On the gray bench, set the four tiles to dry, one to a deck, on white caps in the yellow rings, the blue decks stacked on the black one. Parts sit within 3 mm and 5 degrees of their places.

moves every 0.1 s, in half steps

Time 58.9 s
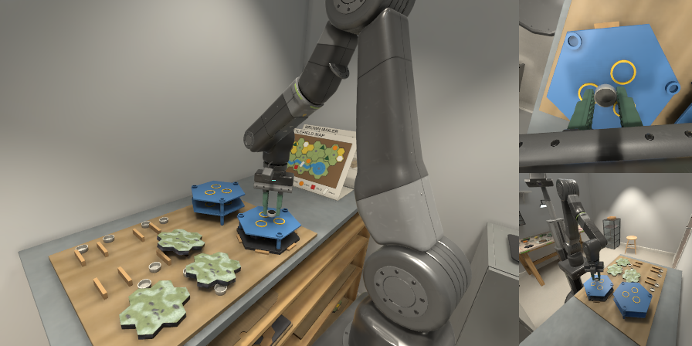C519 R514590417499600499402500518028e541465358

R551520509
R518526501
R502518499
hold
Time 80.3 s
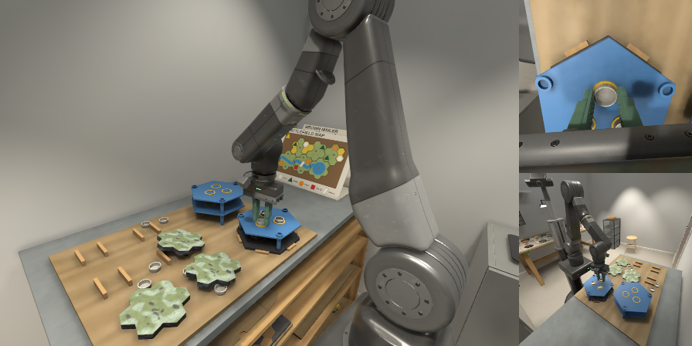C519 R507596413500600500416500554028e535468360

hold
hold
hold
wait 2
R498480496500500500540
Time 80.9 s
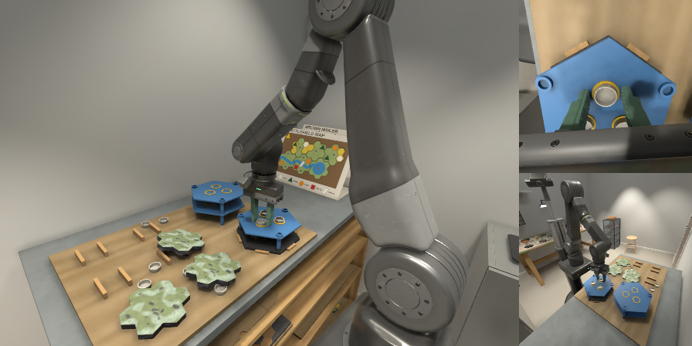C519 R507596413500600500416500554040e535468360

R493464488500502500540
R473470459497506503540
R452486429493510505523
R441504414491512504500
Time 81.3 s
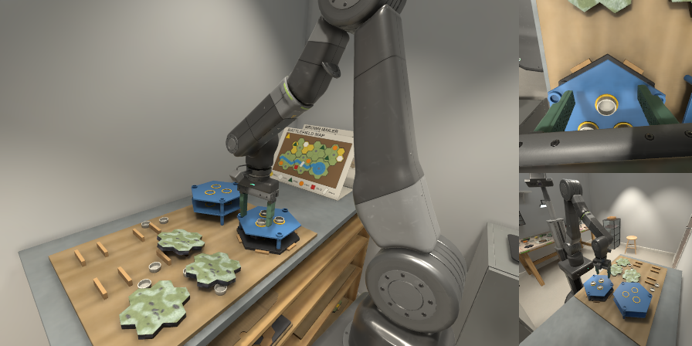C519 R501591405498600498418500557080e537465354

R440520410489512505500
R439530413489512505500
R443534418491512504500
R461536440494508502500
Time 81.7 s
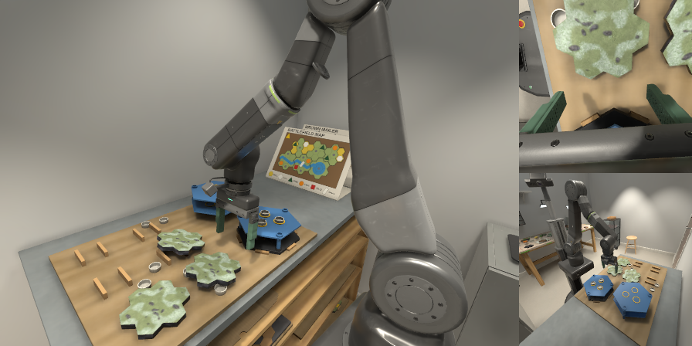C519 R487596387496599491424503564103e530466349

R478532468497504503500
R493520488
R498506496
hold
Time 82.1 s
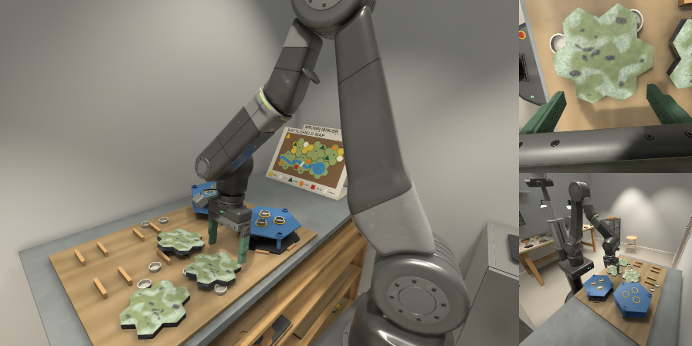C519 R484601382494599490425502566103e526468349

hold
R502510499
R501522497
R501530497
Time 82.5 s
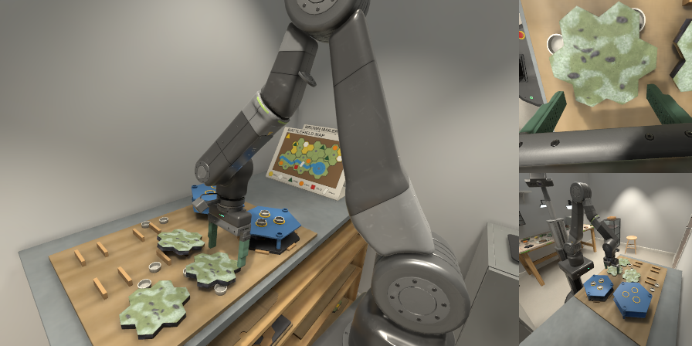C519 R484604382494599490425502566103e524469350

R499532498
R500528496
R500518496
R501508497
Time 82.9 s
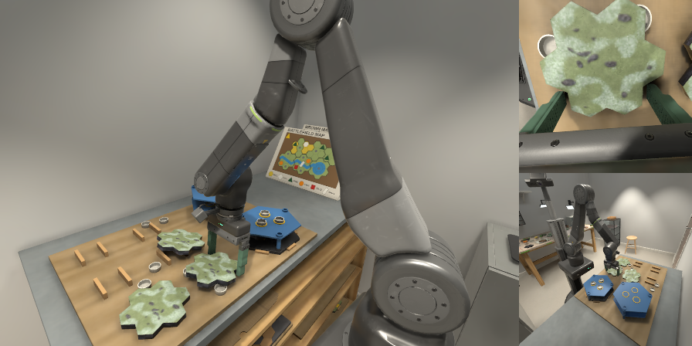C519 R484609382494599490425502566103e520472352

hold
hold
R502498499500500500467
hold
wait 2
